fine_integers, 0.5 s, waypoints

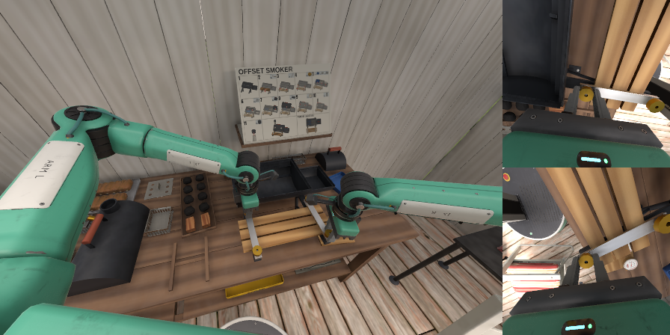R 430 -216 163, 1 0 -100, 100 1 1, 26. L 486 56 163, 0 0 -100, -95 -33 0, 26. Base. Head 6 41. Camera 141 8 675, 75 8 -66, 10 -99 0
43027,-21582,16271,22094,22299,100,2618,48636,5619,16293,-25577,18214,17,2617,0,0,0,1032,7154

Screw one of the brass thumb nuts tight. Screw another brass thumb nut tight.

42822,-21484,16279,22108,22300,97,3618,48451,5619,16415,-25545,18358,145,3617,3,-7,1,1020,7159
